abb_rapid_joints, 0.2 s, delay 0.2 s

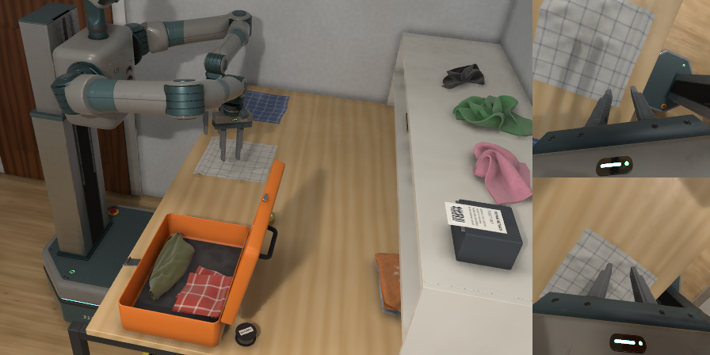R joints 106 21 -110 110 -81 78 -35, 534 -72 72, 0 -10 -100, -87 -49 5, 42. L joints 95 38 -97 135 89 -75 37, 424 101 63, 0 -15 -99, -87 -49 7, 44. Torso joints 589. Base. Camera 875 -1581 1068, -11 81 -57, 98 18 6
T_ROB_R: MoveAbsJ [106.1,21.1,-109.6,109.9,-80.7,77.9,-34.8], vmax, fine, tool0;
T_ROB_R: g_MoveTo 42.3;
T_ROB_L: MoveAbsJ [95.4,37.8,-97.3,135.1,88.8,-75.4,36.8], vmax, fine, tool0;
T_ROB_L: g_MoveTo 43.6;
Set_torso [589.2];
Set_base [0.0,0.0,0.0];

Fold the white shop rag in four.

T_ROB_R: MoveAbsJ [103.8,18.4,-107.6,101.1,-80.6,78.3,-57.4], vmax, fine, tool0;
T_ROB_L: MoveAbsJ [96.0,32.4,-97.3,133.6,88.7,-77.6,58.3], vmax, fine, tool0;
Set_base [0.0,-0.1,0.0];
